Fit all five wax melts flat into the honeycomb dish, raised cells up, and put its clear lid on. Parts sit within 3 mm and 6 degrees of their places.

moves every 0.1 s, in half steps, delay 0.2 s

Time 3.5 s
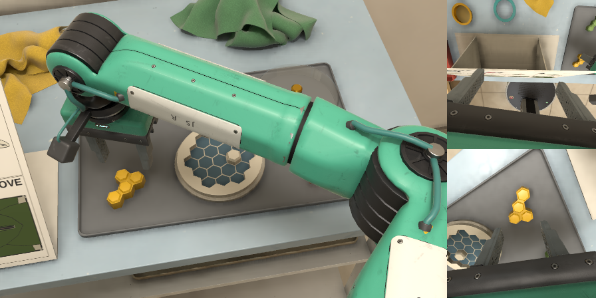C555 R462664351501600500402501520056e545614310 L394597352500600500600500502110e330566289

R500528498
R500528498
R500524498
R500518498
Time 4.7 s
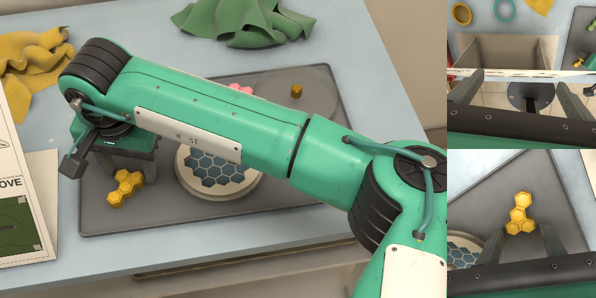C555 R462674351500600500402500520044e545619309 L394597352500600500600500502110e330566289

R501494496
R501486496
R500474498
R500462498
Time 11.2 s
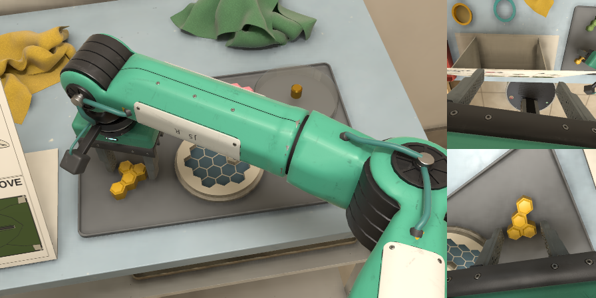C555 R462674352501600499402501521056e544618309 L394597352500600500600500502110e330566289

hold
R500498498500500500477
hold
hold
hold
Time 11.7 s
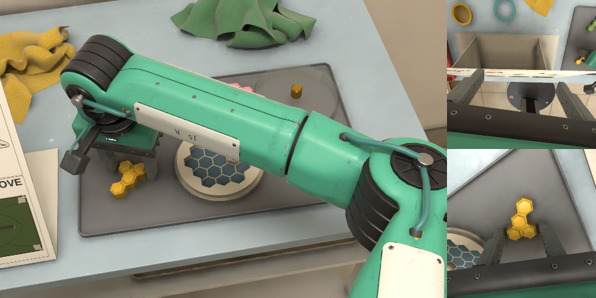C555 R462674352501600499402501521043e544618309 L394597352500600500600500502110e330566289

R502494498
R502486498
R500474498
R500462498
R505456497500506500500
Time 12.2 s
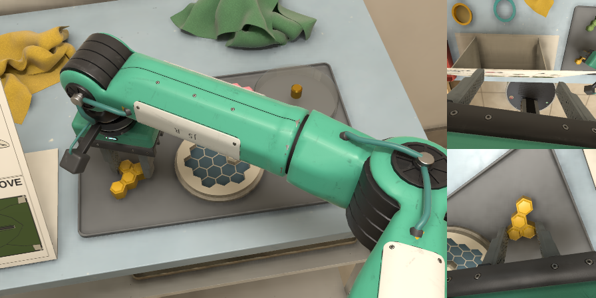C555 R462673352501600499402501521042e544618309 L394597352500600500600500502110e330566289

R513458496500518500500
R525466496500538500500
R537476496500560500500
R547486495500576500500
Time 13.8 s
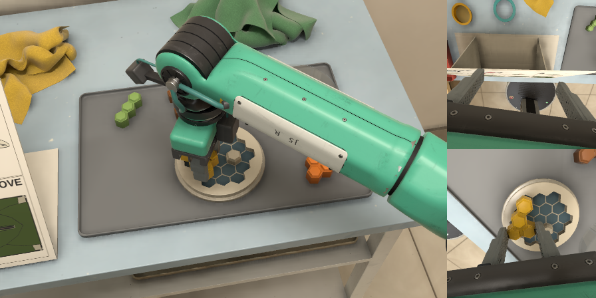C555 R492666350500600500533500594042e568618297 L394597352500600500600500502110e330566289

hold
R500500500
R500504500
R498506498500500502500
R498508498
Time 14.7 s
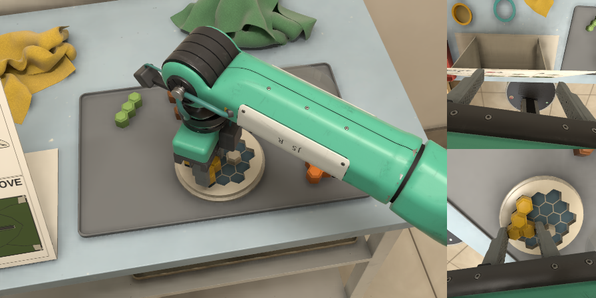C555 R492670350499600499537501593042e569620297 L394597352500600500600500502110e330566289

R500512498
R500510498
hold
hold
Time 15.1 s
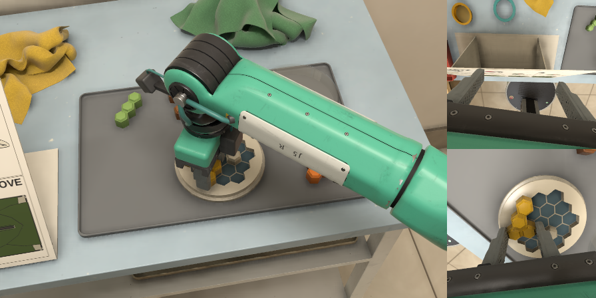C555 R492672350499600500537500593042e569621296 L394597352500600500600500502110e330566289

hold
R500502500497500495500
R500500500495500491500
R500500500496500489500
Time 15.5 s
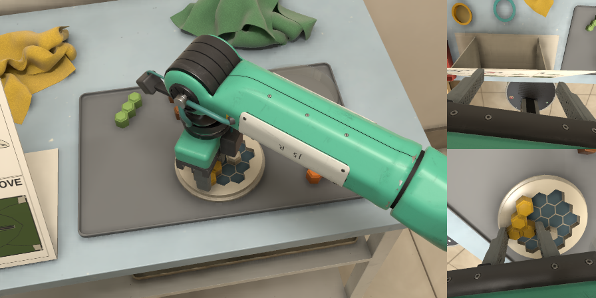C555 R492672350499600500537501593042e569621296 L394597352500600500600500502110e330566289

R500500498496500487500
R498500498496500489500
R498500498497500491500
R498500498499500496500
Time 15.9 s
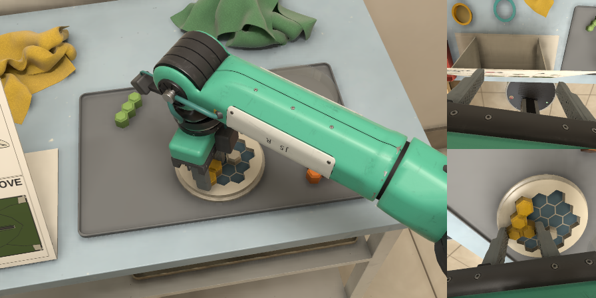C555 R492673350507600496537501593042e565620299 L394597352500600500600500502110e330566289

hold
hold
R500500498500500500514
R500500498500500500509
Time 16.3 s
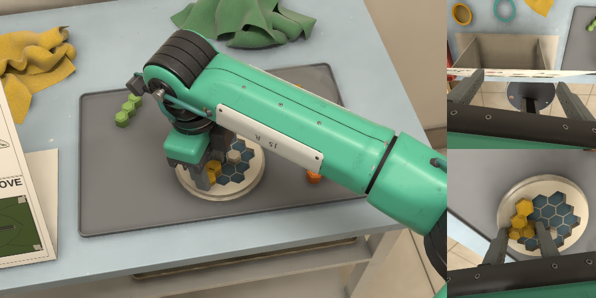C555 R492673350511599494537501593042e563619300 L394597352500600500600500502110e330566289

hold
hold
R500496498
R500490498
R500480498
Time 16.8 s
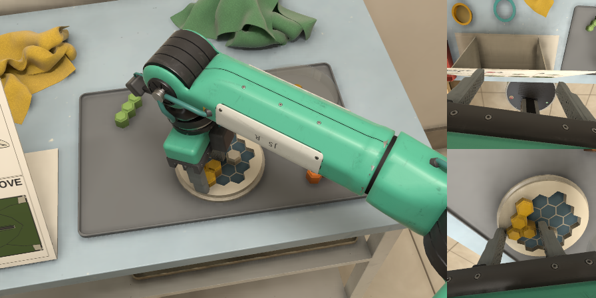C555 R492673350511599494537501593051e563619300 L394597352500600500600500502110e330566289

R500470498
R497462504500498500500
R494460515500496502500
R484466536499494504500
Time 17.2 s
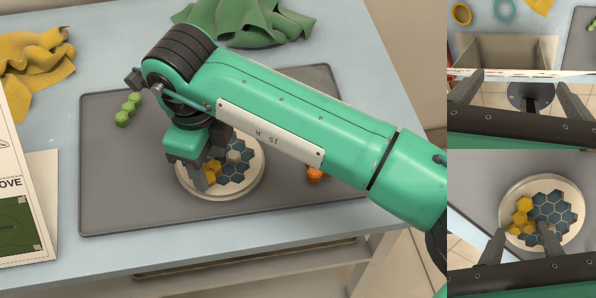C555 R492669350511599494537501593051e563618300 L394597352500600500600500502110e330566289

R473476558501492504500
R464484573503488507500
R464492577503488509500
R463498579503488507500
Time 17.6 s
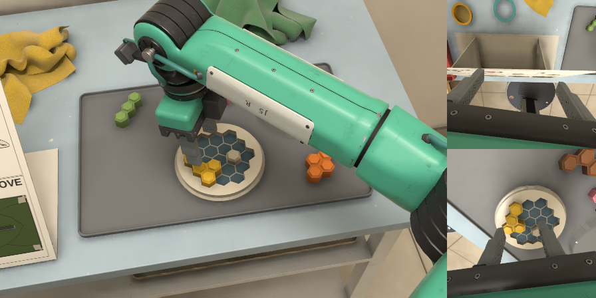C555 R489662358509599495533502594051e558614304 L394597352500600500600500502110e330566289

R463500579505488507500
R466504576505488507500
R467510572505488507500
R472514560505490507500
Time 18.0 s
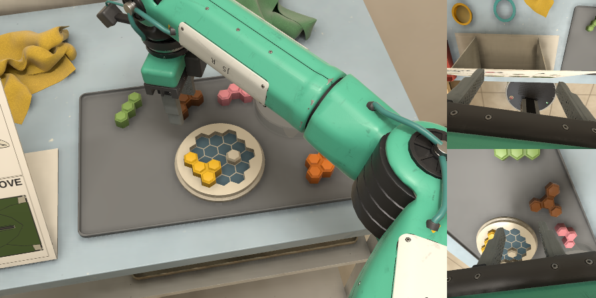C555 R481662376504600497524502597051e543612310 L394597352500600500600500502110e330566289

R482514540503494505500
R493510521504496503500
hold
hold
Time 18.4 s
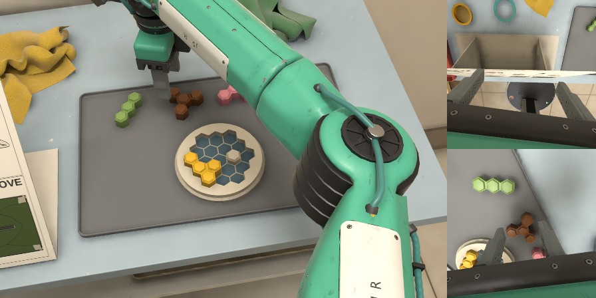C555 R475665389500600498517502598051e530611314 L394597352500600500600500502110e330566289

R500498498
hold
R500502498500500500484
R502508500500502500500
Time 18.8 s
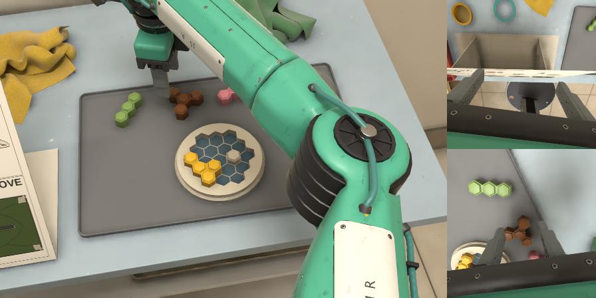C555 R475665390500600500516500599051e529612314 L394597352500600500600500502110e330566289

R502518502
R502524500
R502526498
R503524496
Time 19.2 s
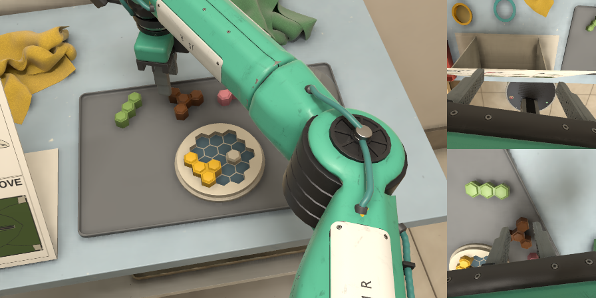C555 R475667391500600500517501599035e528612314 L394597352500600500600500502110e330566289

R501518496
R500512498
R500506498
hold
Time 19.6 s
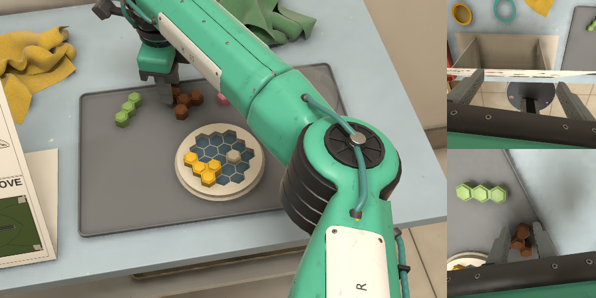C555 R475673391500600499517501599035e528615313 L394597352500600500600500502110e330566289

hold
R503498496
hold
R503498496502500500477
hold
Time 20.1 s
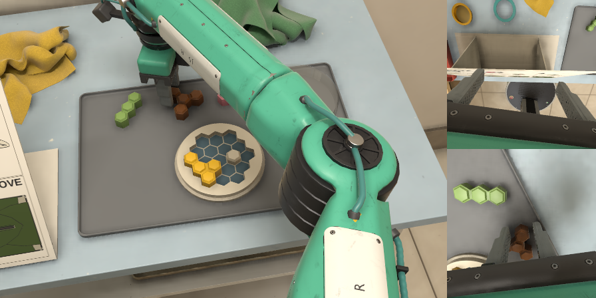C555 R475674391500600500517501599035e527616313 L394597352500600500600500502110e330566289

R500498498500500500500
hold
R500494498
R502488498
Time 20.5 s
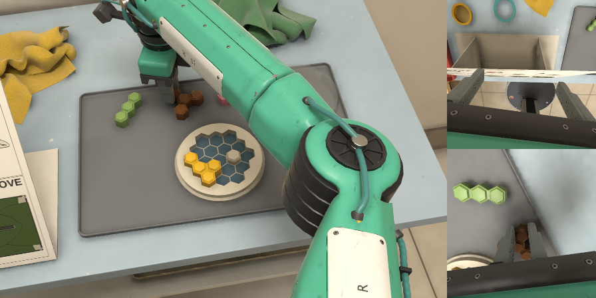C555 R475674390500600500517500599020e528616313 L394597352500600500600500502110e330566289

R502474498
R501460496
R505456493500506500500
R512462486500516500500
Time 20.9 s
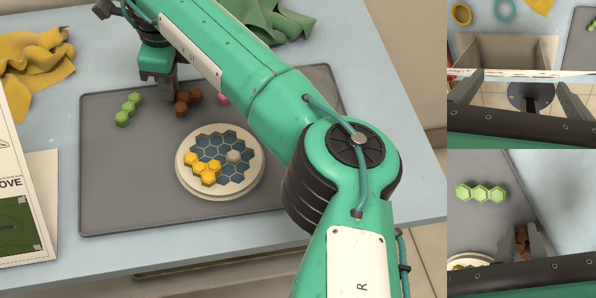C555 R475672391500600500517500599020e528614313 L394597352500600500600500502110e330566289

R522470473500534500500
R535478459500554500500
R545486448498566500500
R549494445498572500500
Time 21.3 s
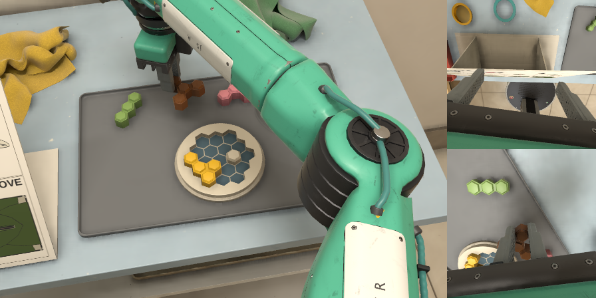C555 R477664388500600500530500595020e534612313 L393597352501600500600499502110e330566289

R549500443498574498500
R549502443498574498500
R547504445498572500500
R545510446500568500500e553524470
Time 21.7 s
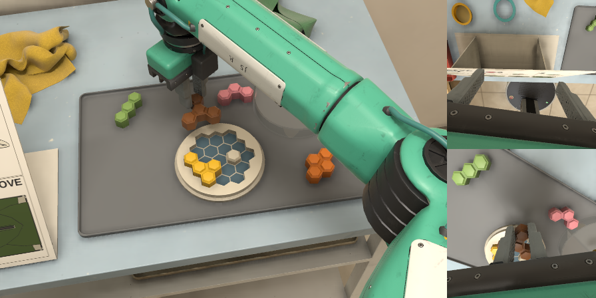C555 R487662376500600500574500567020e550614308 L394597352500600500600500502110e330566289

R537512457500556500500e538524476
R525514469498538500500
R513510484498520500500
hold
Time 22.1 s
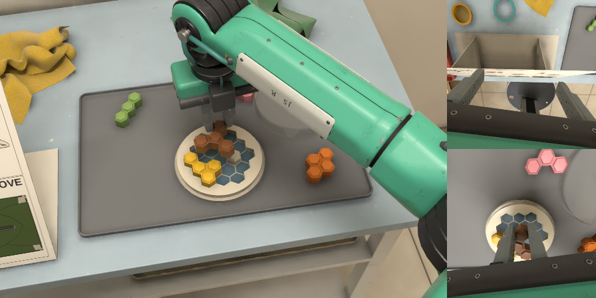C555 R496664365500600501597500523020e563618301 L394597352500600500600500502110e330566289

hold
hold
hold
R498500498502502500500
R496504499504504501500
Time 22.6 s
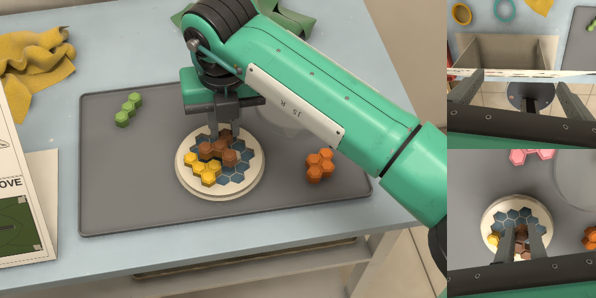C555 R498666364500600500599500515020e564619299 L394597352500600500600500502110e330566289

R498508500
R500512498
R500514498
R500516498
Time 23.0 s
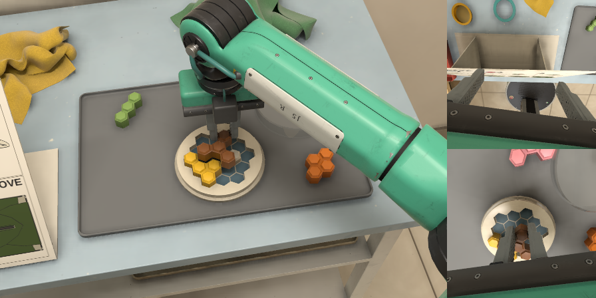C555 R497667364500600501599500513020e565620299 L394597352500600500600500502110e330566289

R498516498
R500514498
R500508498
R500506498
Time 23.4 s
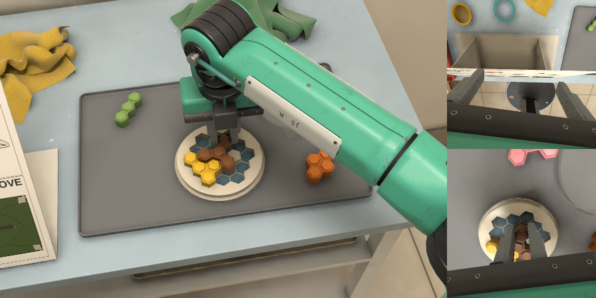C555 R497671364500600501599500513020e564622299 L394597352500600500600500502110e330566289

hold
hold
hold
R500500498500500500515
R500500498500500500509
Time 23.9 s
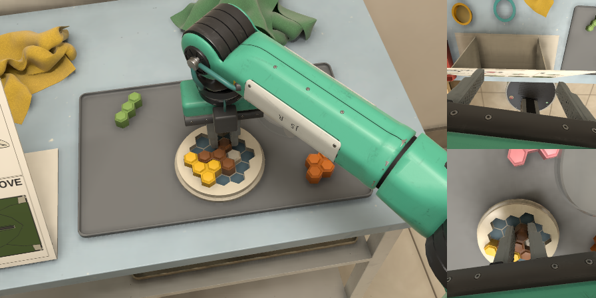C555 R497672364500600501599500513020e564622298 L394597352500600500600500502110e330566289

hold
hold
R500494498
R500488498
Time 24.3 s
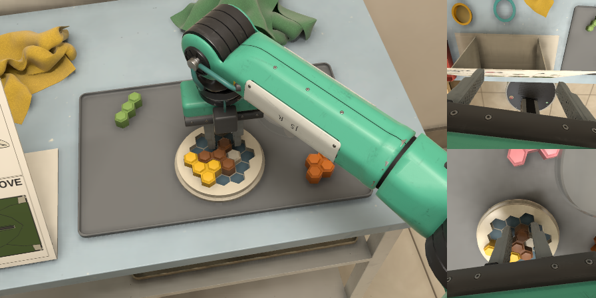C555 R497673364500600501599500513029e564622298 L394597352500600500600500502110e330566289

R500478498
R500470498
R507464497500498500500
R521462493500494500500
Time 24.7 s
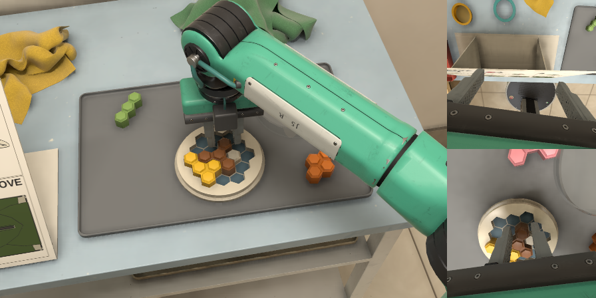C555 R497670364500600501599500513029e564622299 L394597352500600500600500502110e330566289

R544466491500488500500
R571474487500480500500
R588486483500476500500
R594496482500474500500
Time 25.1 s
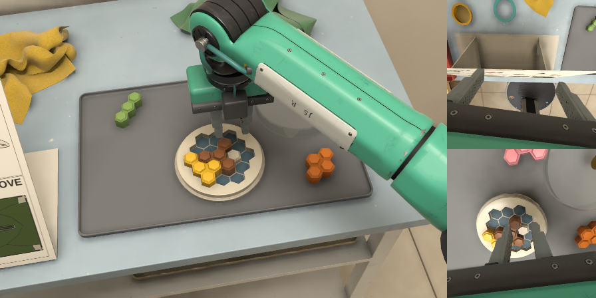C555 R502663363500600501598500518029e568618297 L394597352500600500600500502110e330566289

R592502484500474500500
R587508485500476500500
R571512487500480500500
R546512489500486500500
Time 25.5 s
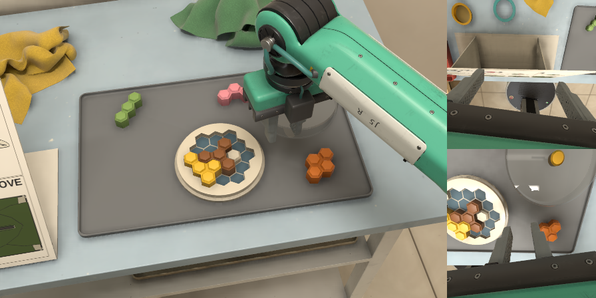C555 R522662360500600502593500536029e581616287 L394597352500600500600500502110e330566289

R523508494498492500500
R509504497
hold
hold
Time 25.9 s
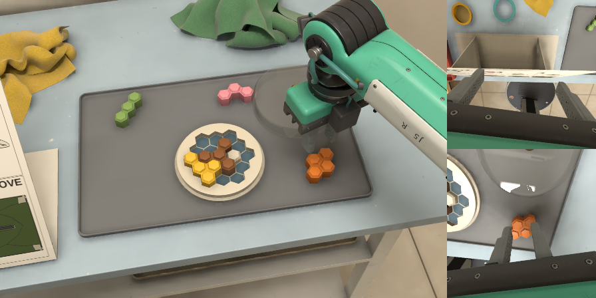C555 R533665358499600501588500547029e587616281 L394597352500600500600500502110e330566289

hold
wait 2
R496496497
hold
hold
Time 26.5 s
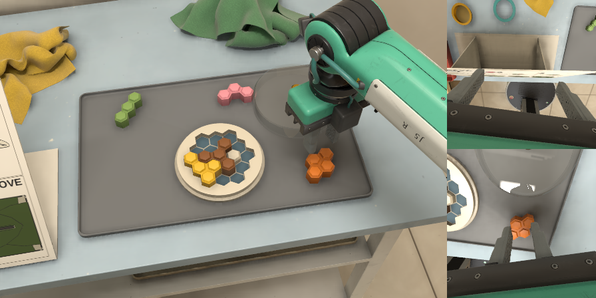C555 R533665358500600501588500547029e587616281 L394597352500600500600500502110e330566289

hold
R500502498500500500528
R500506500
R500508500500498500500
R500510500
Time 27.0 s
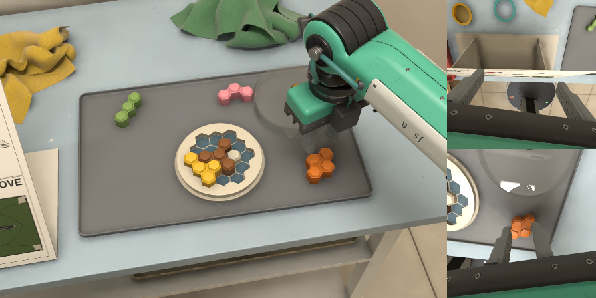C555 R533665358500600501588500547041e587616281 L394597352500600500600500502110e330566289

R500516498
R500524498
R500526498
R500524498
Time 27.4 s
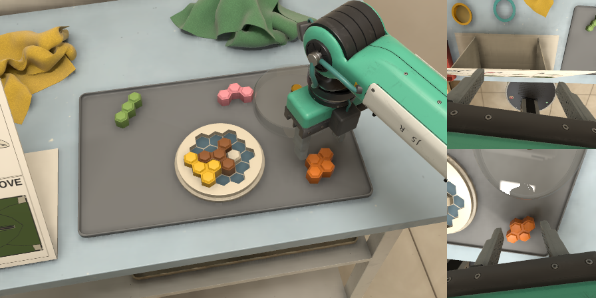C555 R533668358500600500588500548057e587617281 L394597352500600500600500502110e330566289

R500518498
R500512498
hold
hold
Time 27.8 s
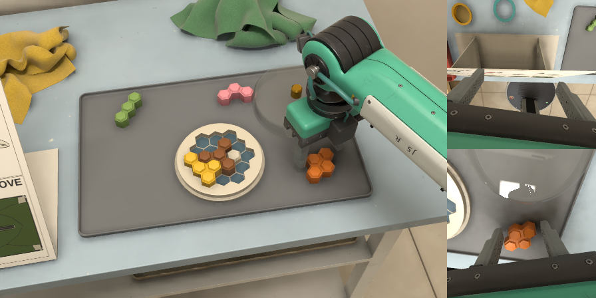C555 R533673358500600500588500548057e586619281 L394597352500600500600500502110e330566289

hold
R498498498502500500477
hold
hold
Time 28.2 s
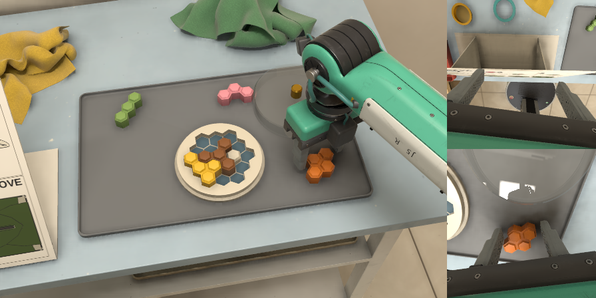C555 R533674358500600501588500548057e586620281 L394597352500600500600500502110e330566289

hold
R498494498
R498486498
R500474498
R500460498500500500490
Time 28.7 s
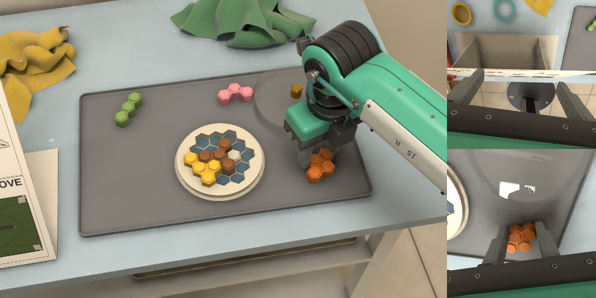C555 R533674358499600501588500548042e587620280 L394597352500600500600500502110e330566289

R492456501500502500500
R479460503500504500500
R458468508498508500500
R435476512498514500500
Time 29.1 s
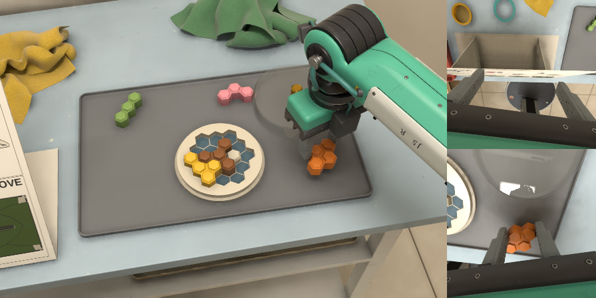C555 R533667358499600501588500547042e587617281 L394597352500600500600500502110e330566289

R421486516500520498500
R414492517502522498500
R412496517500520500500
R414500517500520500500
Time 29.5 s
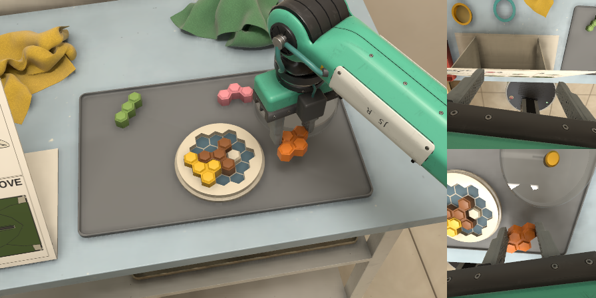C555 R520662361500600501593500538042e579617289 L394597352500600500600500502110e330566289

R416504517502520500500
R419508516502518500500
R433512512500514500500
R456514509500510500500
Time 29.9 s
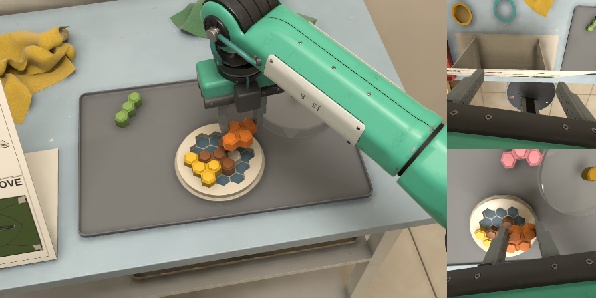C555 R504662365500600501597500525042e566618298 L394597352500600500600500502110e330566289

R479510505502506500500
R492502499
hold
hold
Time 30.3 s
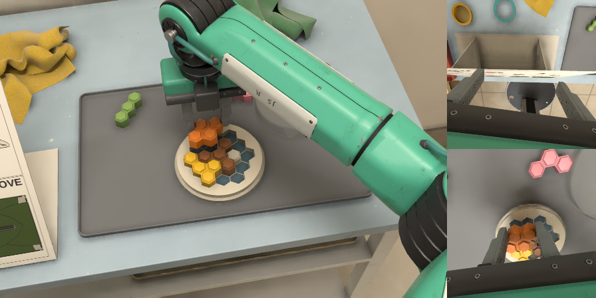C555 R491665368500600501599499515042e558620303 L394597352500600500600500502110e330566289

hold
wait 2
R502498498
hold
hold
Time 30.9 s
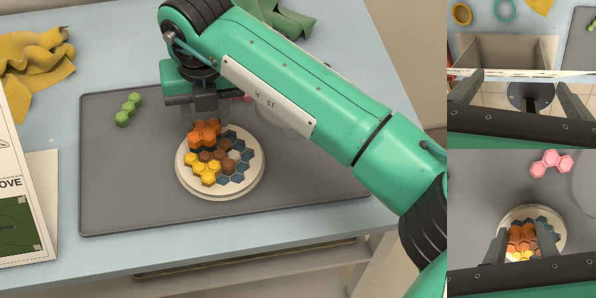C555 R491665368500600501599500515042e558620303 L394597352500600500600500502110e330566289

hold
R502502498
R503504496500502500500
R503508496
R500512498
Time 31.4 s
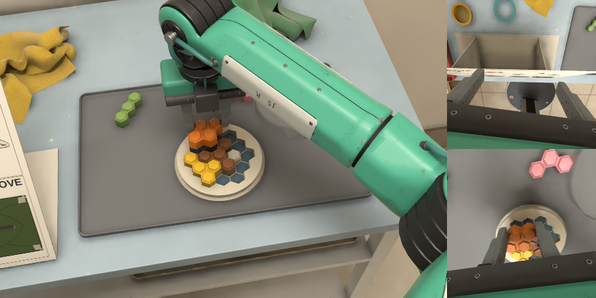C555 R491666368500600501599499515042e558620303 L394597352500600500600500502110e330566289

R500516498
R500516498
R500516498
R500514498
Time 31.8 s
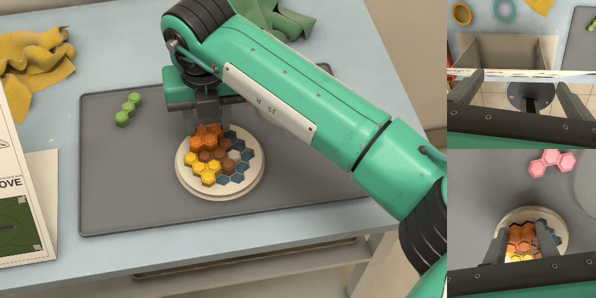C555 R491669368500600501599499514042e558621302 L394597352500600500600500502110e330566289

R500512498
R500506498
R500502498
hold
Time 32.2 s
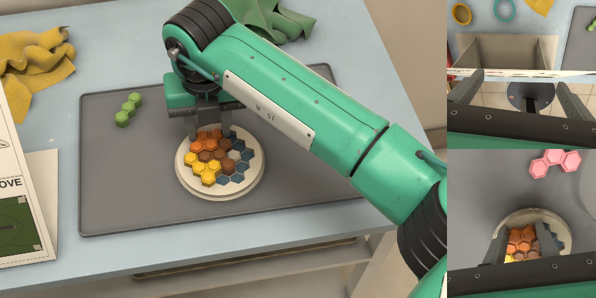C555 R491672368500600501599500514042e558623302 L394597352500600500600500502110e330566289

hold
R500500498500500500515
R500500498500500500509
hold
hold
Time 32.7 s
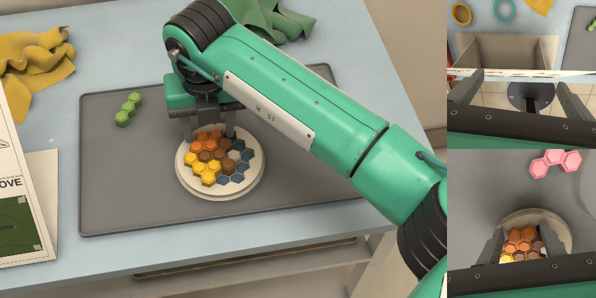C555 R491673368500600501599500514056e558623302 L394597352500600500600500502110e330566289

R500494498
R500488498
R500480498
R500470498
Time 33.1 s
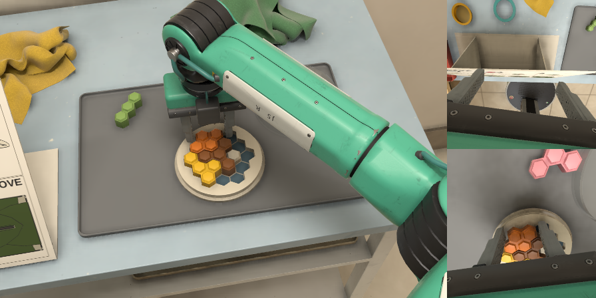C555 R491672368500600501599500514051e558623302 L394597352500600500600500502110e330566289

R503462505500496500500
R507460517500488500500
R512466538500474500500
R519478560498458500500
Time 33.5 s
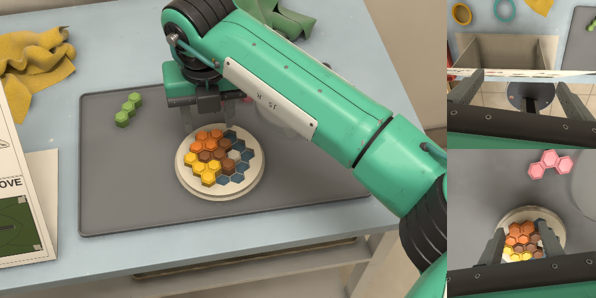C555 R492666369500600501599500516051e558620303 L394597352500600500600500502110e330566289

R523492572498450502500
R523504574500450502500
R521510562502458500500
R514512541502470500500
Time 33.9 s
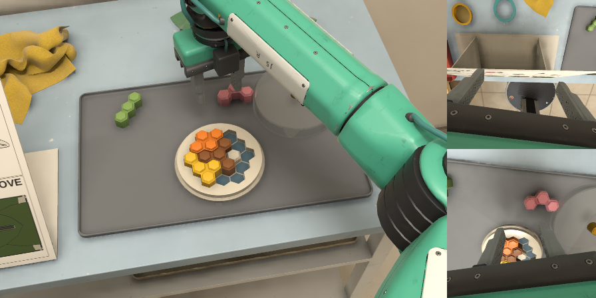C555 R496662383499600499589501546051e552615307 L394597352500600500600500502110e330566289

R509510522502484500500
hold
hold
hold
